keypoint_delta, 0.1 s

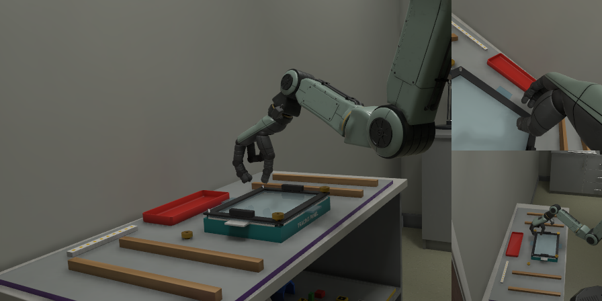R 62 265 1297, 0 100 0, -84 0 54, 34, tips 20 29 149, 31 82 150, 8 83 150, -13 48 80. Base. Camera 370, -1 15 99, 100 6 0

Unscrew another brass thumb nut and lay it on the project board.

R499499497496499502504499497t500500500i500500500r500500500 B477500500
